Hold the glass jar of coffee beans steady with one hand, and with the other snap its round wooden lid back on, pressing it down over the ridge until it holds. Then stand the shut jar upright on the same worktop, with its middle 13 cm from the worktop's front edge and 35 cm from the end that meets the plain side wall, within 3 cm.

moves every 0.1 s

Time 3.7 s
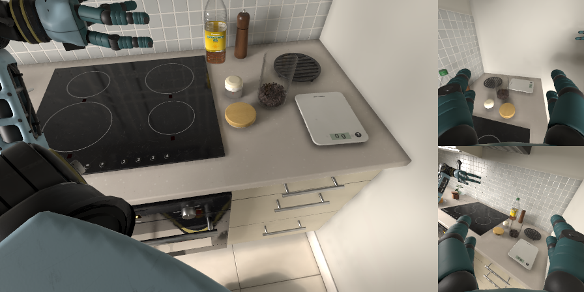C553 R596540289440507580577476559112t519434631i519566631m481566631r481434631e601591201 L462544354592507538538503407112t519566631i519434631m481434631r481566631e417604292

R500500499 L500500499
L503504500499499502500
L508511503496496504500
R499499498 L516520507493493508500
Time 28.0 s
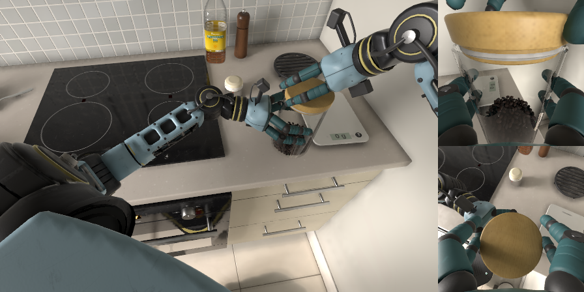C553 R543579349467579552585500553084t519450631i519550631m481555630r481445630e585565254 L546602346599512488488500401092t519553632i519445632m481445632r481553632e432604305

R498495497m500477502r500519502
R498496498m500476501r500521501
Rm500476501r500522501
Rm500475501r500523501
Rm500474501r500523501
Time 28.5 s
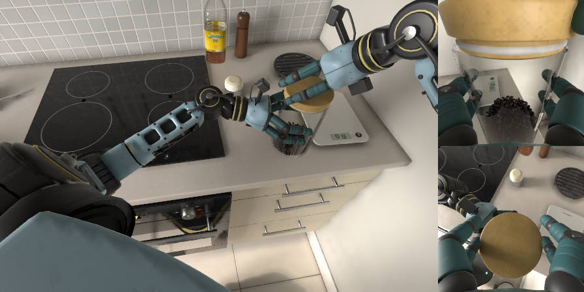C553 R543578349467579552585500553084t519450631i519550631m481555631r481445630e585564254 L546602346599512488488500401092t519553632i519445632m481445632r481553632e432604305

Rr500524501
Rm500473501r500525501
Rm500472501r500526501
Rm500471500r500527501
R500502498m500470500r500528501
R500504498m500469500r500529500
R500506498r500530500
R501507498m500468499
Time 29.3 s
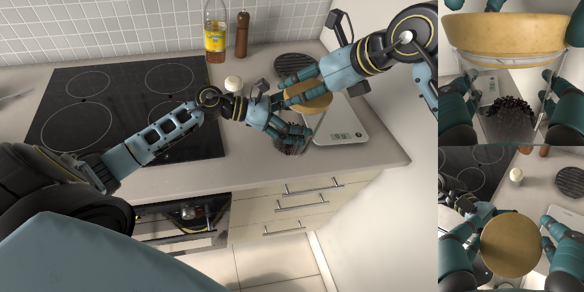C553 R543579350467579552585500553084t519450631i519550631m481555630r481445630e585565254 L546602346599512488488500401092t519553632i519445632m481445632r481553632e432604305

R500507498m500467499r500531500
R500508497m500466499r500532500e498507499
R500509497m500465499e497509499
R500510498m500464498r500533499e497508499
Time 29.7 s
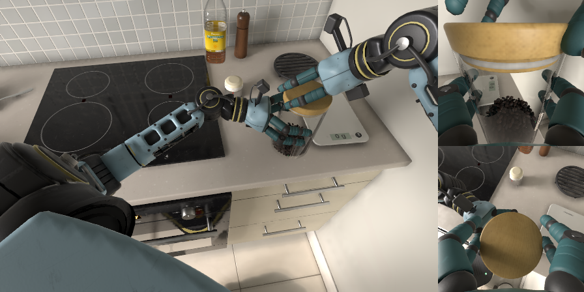C553 R543581349467579552585500553084t519450631i519550631m481555630r481446630e585566254 L546603346599512488488500401092t518553632i519445632m481445632r481553632e432604305

Rr500534499
Rm500463498r500534499
Rm500462498r500535499
Rr500536499
Rm500461498
Rm500460497r500537499
Rm500459497
Rm500458497r500538498
Rr500539498
R500503498m500457497r500540498
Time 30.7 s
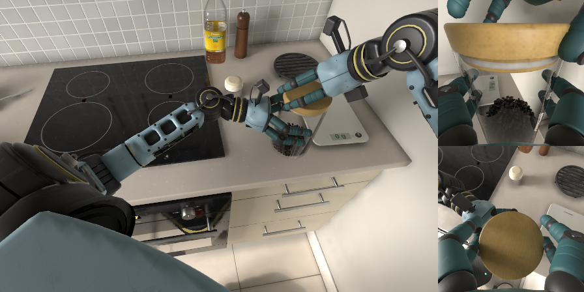C553 R543582350468579552585500553084t519450631i519550631m481555630r481446630e585567254 L546603346599512488488500401092t518553632i519445632m481445632r481553632e432604305

R500502498t500487499i500513499m500468504r500528505
Rt500485500i500516500m500473508r500523508
Rt500487500m500475508r500521508
Rm500477507r500520507
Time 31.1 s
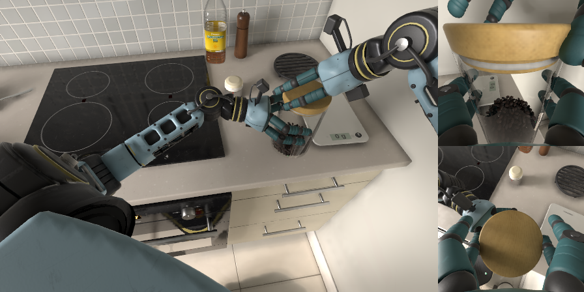C553 R543581349467579552585500553112t519435631i519564631m481555635r481444634e585567254 L546603347599512488488500401092t518553632i519445632m481445632r481553632e432604305

Rm500479505r500519505
Rm500481504r500518504
Rm500483503r500517504
Rm500485503r500515503
Rm500487502r500514503
Rm500489501r500512502
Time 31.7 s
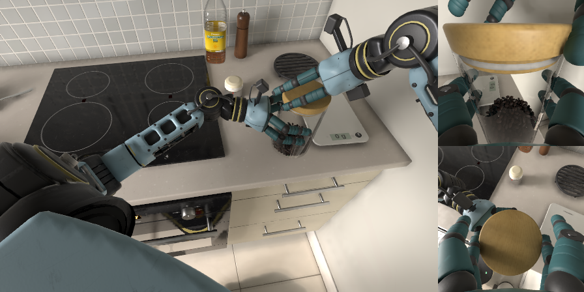C553 R543581349467579552585500553112t519434631i519566631m481556636r481442635e585567254 L546603347599511488488500401092t518553632i519445632m481445632r481553632e432604305

Rm500491501r500511502
Rm500493501r500509501
Rm500495501r500508501
Rm500496500r500506500
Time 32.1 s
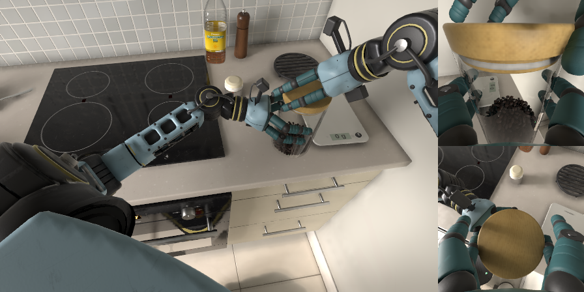C553 R543582349467579552585500553112t519434631i519566631m481558634r481442634e584567254 L546602347599511488488500401092t518553632i519445632m481445632r481553632e432604305

R499501498m500498500r500505500
Rm500499500r500503500
Rm500500499r500501500
Rm500501499r500499500
Rm500503499r500497500
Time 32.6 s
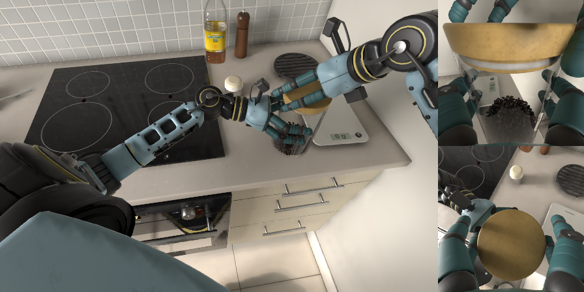C553 R543582349467579552585500553112t519434631i519566631m481560633r481441633e585567254 L546602346599511488488500401092t519553632i519445632m481445632r481553632e432604305

Rm500504499r500496499
Rm500504499r500496499
Rm500504499r500495499
Rm500504499r500496499
Rr500497499
hold
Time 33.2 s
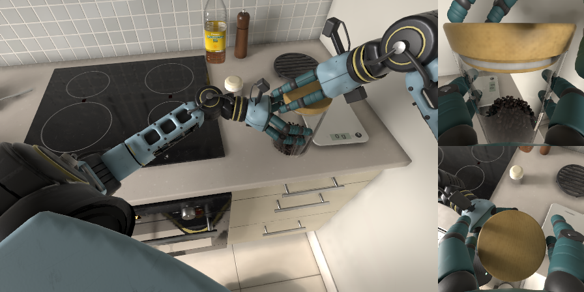C553 R543582349467579552585500553112t519434631i519566631m481566631r481434631e584567254 L546602346599512488488500401092t519553632i519445632m481445632r481553632e432604305

hold
R500489498
R501477497
R503465493
R506460488
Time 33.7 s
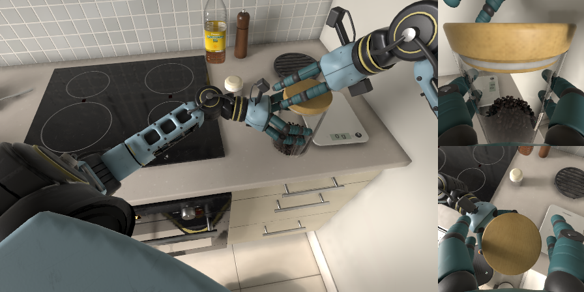C553 R543577349467579552585500553112t519434631i519566631m481566631r481434631e585564254 L546602346599512488488500401092t519553632i519445632m481445632r481553632e432604305

R512464479 L499499503500497500500
R517471471 L498500508500493501500
R521478466 L497501515500487501500
R523482464 L497502519500484501500
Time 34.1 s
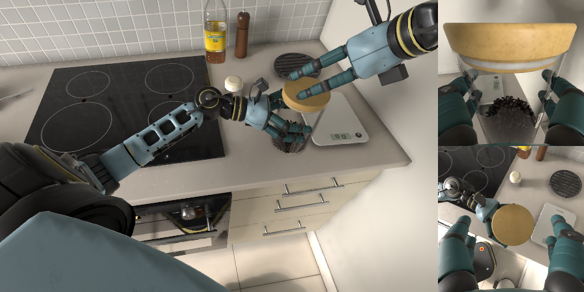C553 R548566341467579552585500553112t519434631i519566631m481566631r481434631e590561251 L545603349599512494494500400092t519553632i519445632m481445632r481553632e431604305

R523484463 L496503523500481500500
R522486464e519504480 L496504524500481500500
R519487468e515504483 L496510520500483500500
R516490474 L497518515501486500500
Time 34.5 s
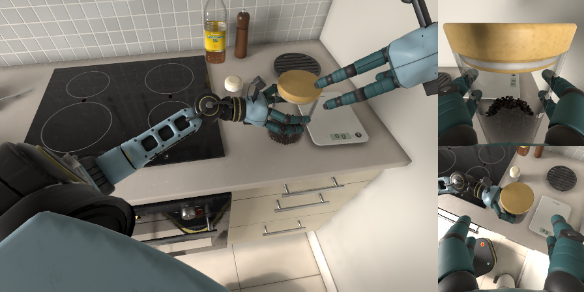C553 R555561330467578553585500553112t519434631i519566631m481566631r481434631e597562244 L544605358598512515515500401092t519553632i519445632m481445632r481553632e429604303

R510494483 L498524509501491500500
R505497491 L498525504
L499522500
L499517499
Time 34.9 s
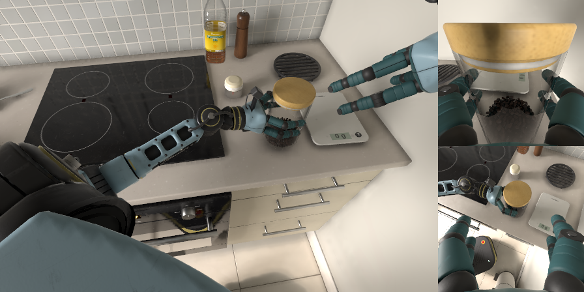C553 R558559326467579552585500553112t519434631i519566631m481566631r481434631e599563242 L544613361597512523523500403092t519553632i519445632m481445632r481553632e431607300

hold
hold
L499500498
hold
hold
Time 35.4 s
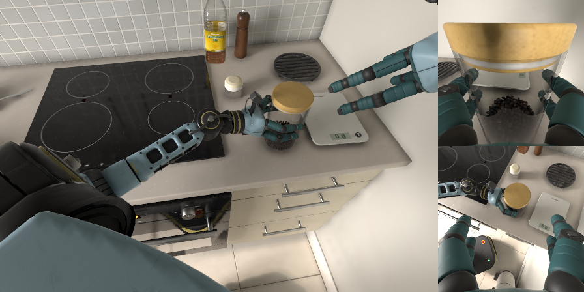C553 R558559326467579552585500553112t519434631i519566631m481566631r481434631e599562242 L544616361597512523523501403092t519553632i519445632m481445632r481553632e432608299

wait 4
R499499499
hold
hold
L500500498t500482501i500530501m500530501r500471500
Lt499500500i500499500m500499500r500499500
Lt500502500i500498500m500498500r500502500
